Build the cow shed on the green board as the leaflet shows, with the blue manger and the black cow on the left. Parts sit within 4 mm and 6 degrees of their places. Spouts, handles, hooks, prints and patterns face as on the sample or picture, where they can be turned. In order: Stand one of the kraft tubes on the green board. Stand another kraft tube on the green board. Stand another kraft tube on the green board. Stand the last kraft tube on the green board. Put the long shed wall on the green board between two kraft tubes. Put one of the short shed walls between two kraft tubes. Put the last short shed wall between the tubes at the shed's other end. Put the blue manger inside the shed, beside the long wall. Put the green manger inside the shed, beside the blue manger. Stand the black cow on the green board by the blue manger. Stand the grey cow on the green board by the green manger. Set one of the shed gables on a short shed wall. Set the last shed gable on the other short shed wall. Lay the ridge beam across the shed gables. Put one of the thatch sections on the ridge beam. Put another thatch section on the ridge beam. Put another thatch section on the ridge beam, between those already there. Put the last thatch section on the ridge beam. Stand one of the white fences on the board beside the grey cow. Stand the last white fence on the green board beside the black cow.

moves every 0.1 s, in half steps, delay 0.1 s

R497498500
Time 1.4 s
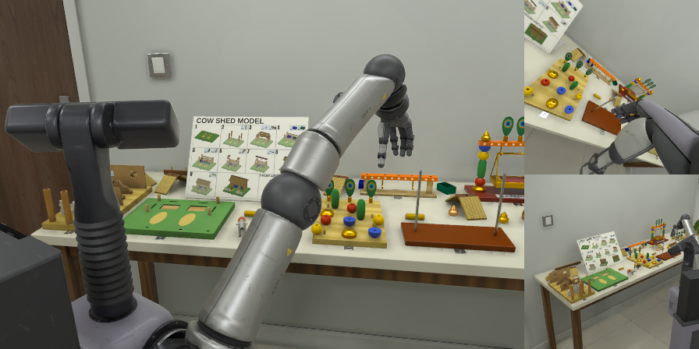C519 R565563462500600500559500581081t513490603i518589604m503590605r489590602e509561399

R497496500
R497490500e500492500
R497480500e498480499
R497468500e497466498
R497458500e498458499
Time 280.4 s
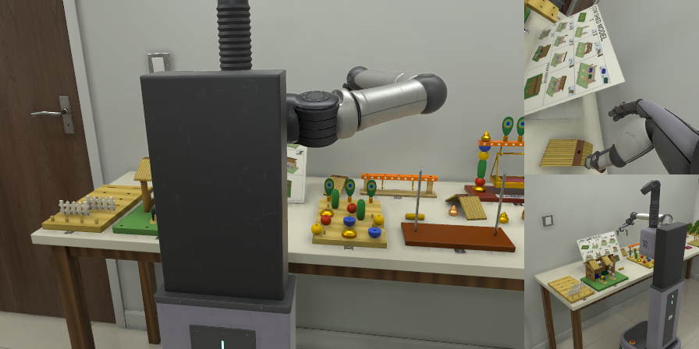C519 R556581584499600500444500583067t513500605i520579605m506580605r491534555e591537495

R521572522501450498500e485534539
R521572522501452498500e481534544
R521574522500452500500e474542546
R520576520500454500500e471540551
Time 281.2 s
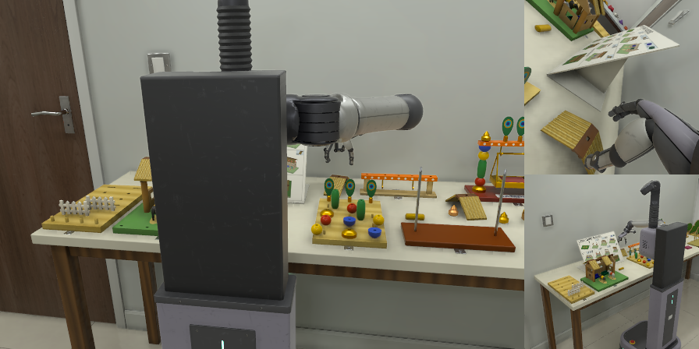C519 R562606590500600500413500549067t513500605i520579605m506580605r491534555e584549508

hold
hold
hold
hold
hold
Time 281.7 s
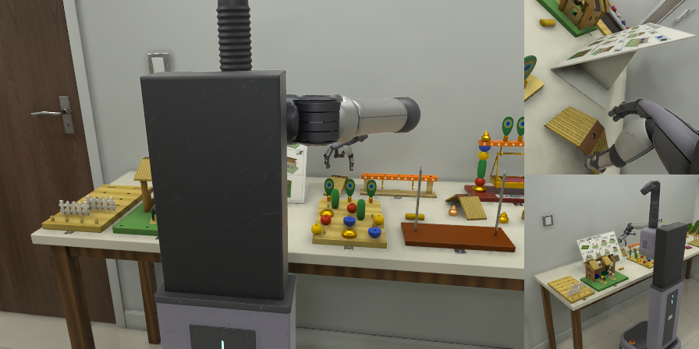C519 R562608590500600500413500549067t513500605i520579605m506580605r491534555e584550509

hold
hold
hold
R497496500
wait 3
R496518499
R496538499502498501500
R496550499
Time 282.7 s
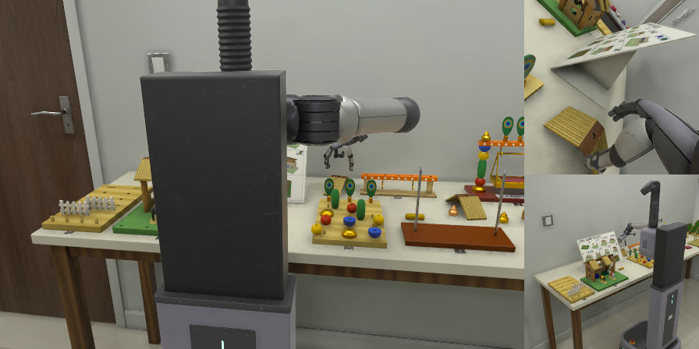C519 R562610590500600500412500548067t513500605i520579605m506580605r491534555e583551509

R497544500
R497528498
hold
hold
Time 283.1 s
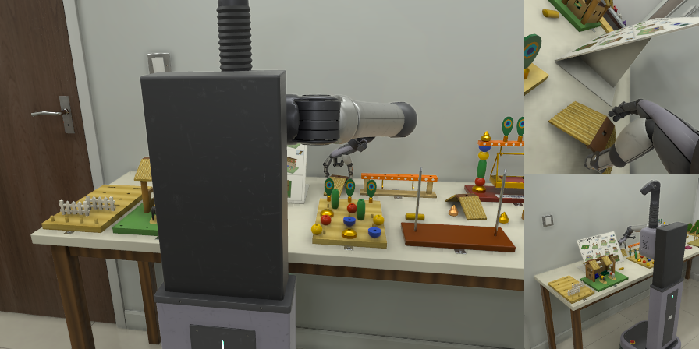C519 R562616590499600500412499548067t513500605i520579605m506580605r491534555e582554510

R498500499t500504500i500496500m500496500
Ri500495500m500495500
Rt500504500m500495500
Rt500504500i500495500m500495500
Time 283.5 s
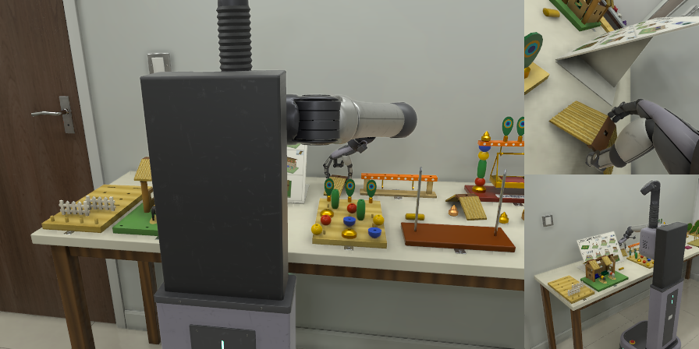C519 R562617590499600500412499548059t513503605i520574605m506575605r491534555e582554510

Rt500504500i500495500m500495500
Rt500504500i500495500m500495500
Rt500499500i501500500m500495500
Rt499500500m499500500
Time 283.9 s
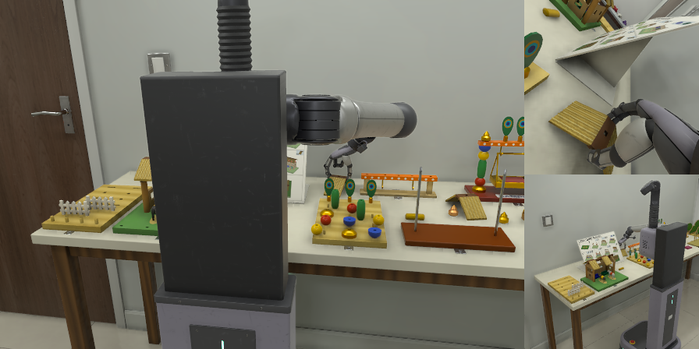C519 R562617590499600500412499548053t513505605i520571605m506571605r491534555e582554510

Rt500505500i500498500m500499500r500500499
Rt500509500i499497500m500498499r500500497
Rt501508500
Ri500496500m500496499
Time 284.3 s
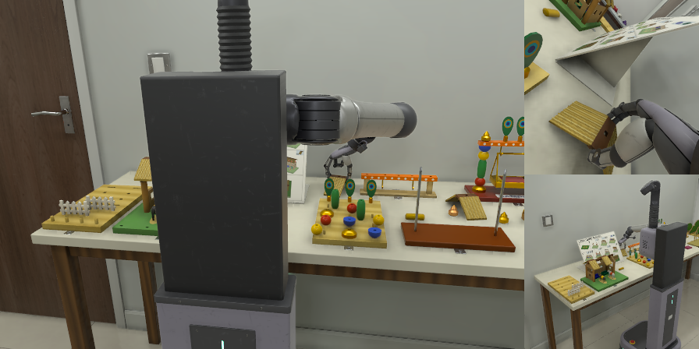C519 R562617590499600500412499548052t513506605i520571605m505571605r491534553e582554510

Rt500506500r500500498
Ri500496500r500500498
Rr500500498
hold
Rr500501498
R498486499
R498464499
R498432499
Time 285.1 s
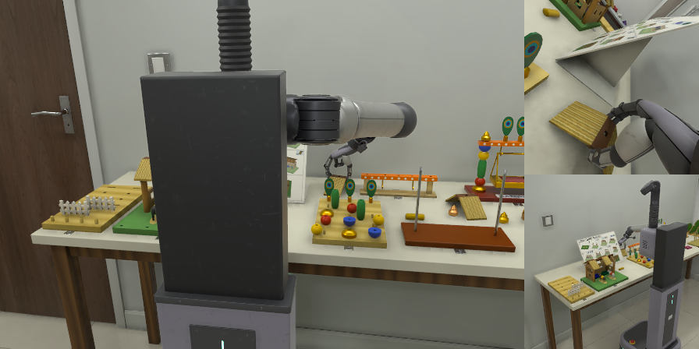C519 R562616590499600500412499548052t513506605i520570605m505570605r491535549e583553510

R498400499
R497378498e513454487
R497364498e510452490
R497358498e505448494
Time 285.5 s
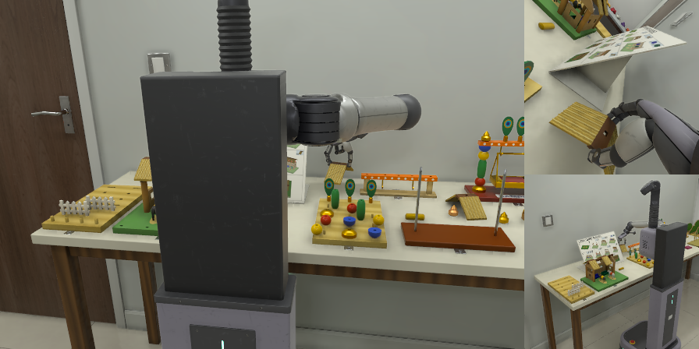C519 R562600590499600500412499548052t513506605i520570605m505570605r491535549e585546508

R498356499e500446500
R498354499e496448499
R498354499e489446507
R495356496e486446512
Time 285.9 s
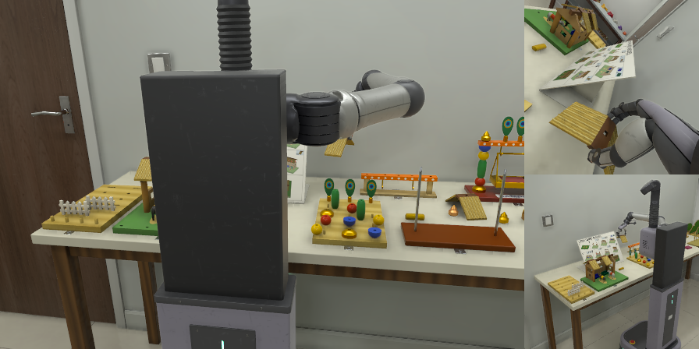C519 R562576590499600501412499548052t513506605i520570605m505570605r491535549e584537508

R487358495e482446514
R464370487500498500500
R433390478500496500500
R402422469500494500500
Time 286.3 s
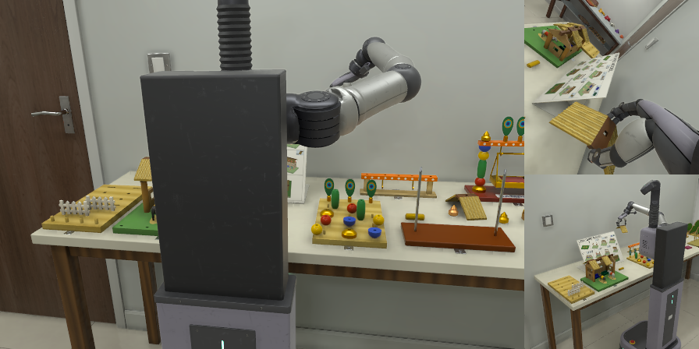C519 R559553589499600500412499547052t513506605i520570605m505570605r491535549e582528509

R380456462500492500500
R370484459500492500500e501492496
R364500457500490500500e498496503
R362508459500490500500e493496509
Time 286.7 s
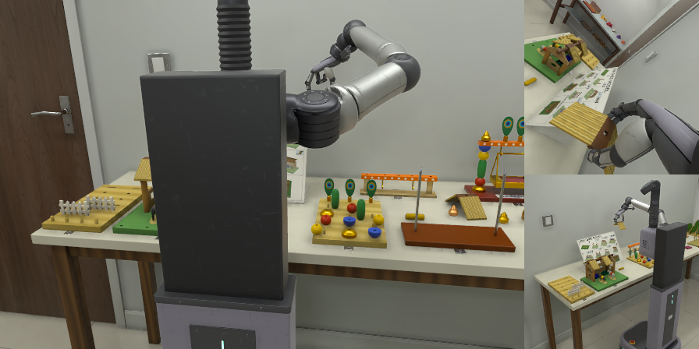C519 R540546583500600501410500544052t513506605i520570605m505570605r491535549e581525508

R361510457500490500500e486492515
R361510457500490500500e478488521
R361510457500490500500e472484526
R361508457499492502500e465482531
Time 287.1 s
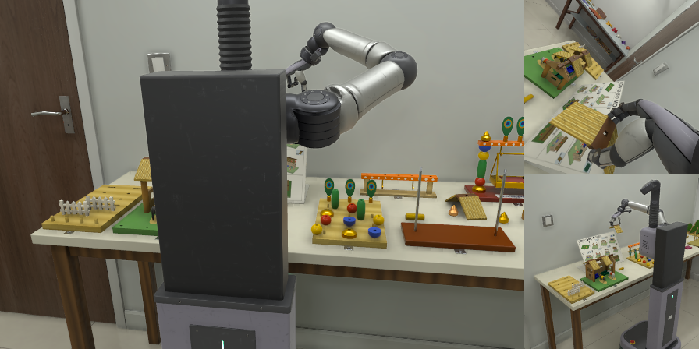C519 R517548577500600501408500538052t513506605i520570605m505570605r491535549e578523512

R361508457499492502500e459482536
R361510457499490502500e451480540
R362510459500490500500e444480543
R362510459500490500500e436478544
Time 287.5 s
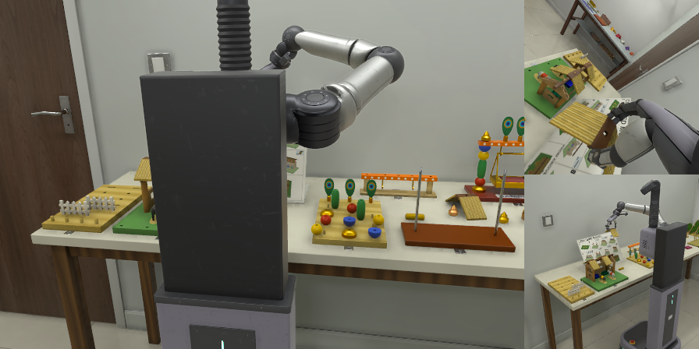C519 R494549570500600500406500534052t513506605i520570605m505570605r491535549e570520518

R361510457500492500500e428476543
R361510457502492501500e420476541
R361510457502490501500e411476540
R362510459500490500500e403478536
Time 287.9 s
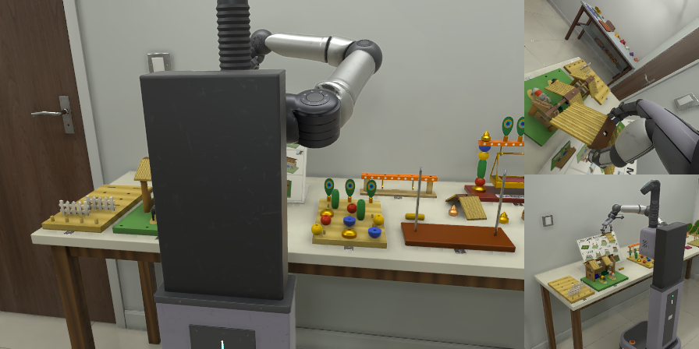C519 R471551563500600500404500529052t513506605i520570605m505570605r491535549e557516525

R362508459500490500500e399480532
R364514457500492500500e392484528
R365520458502492501500e390492524
R377542462502492501500
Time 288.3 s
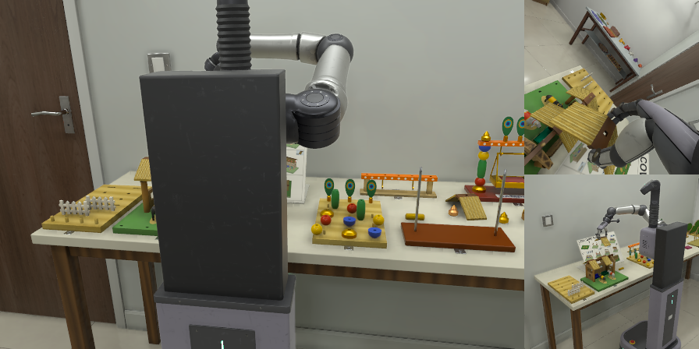C519 R448553556501600500403500523052t513506605i520570605m505570605r491535549e539513530

R398570468500492503500
R429598477
R460616486
R485610493e481538515
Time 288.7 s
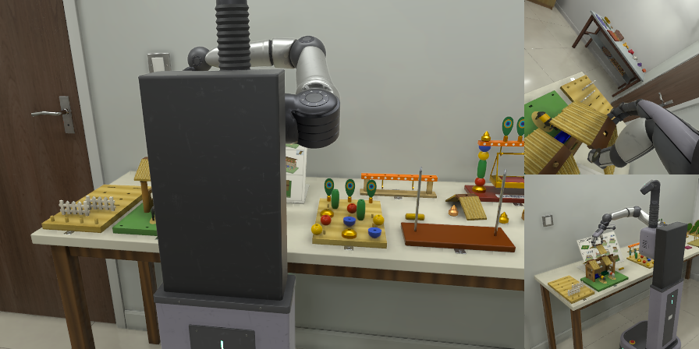C519 R432565552500600500402500520052t513506605i520570605m505570605r491535549e527516533

R497590498500500500500e490534513
R501558498e495524509
R501530498
hold
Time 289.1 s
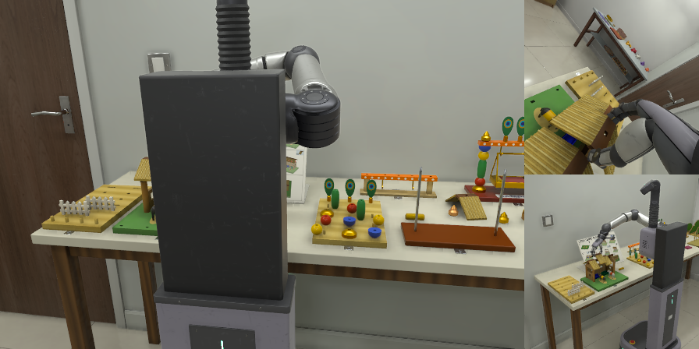C519 R431579551500600500402500520052t513506605i520570605m505570605r491535549e526521535

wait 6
R498500499
hold
hold
hold
hold
R501500498
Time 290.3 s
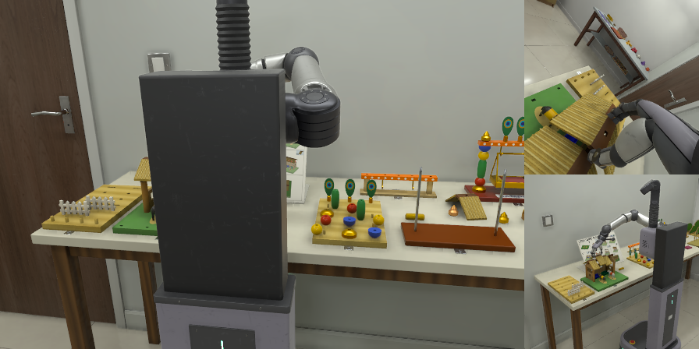C519 R431580551500600500402500520052t513506605i520570605m505570605r491535549e526521535

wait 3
R499504502497500500500
R499506504493500502500
R499508504
R500508503
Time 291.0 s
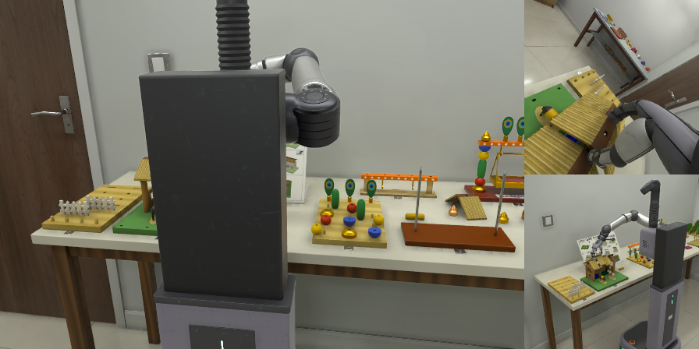C519 R431581551499600498402500520052t513506605i520570605m505570605r491535549e526523536

R500510500
R498510499
R498508499
hold
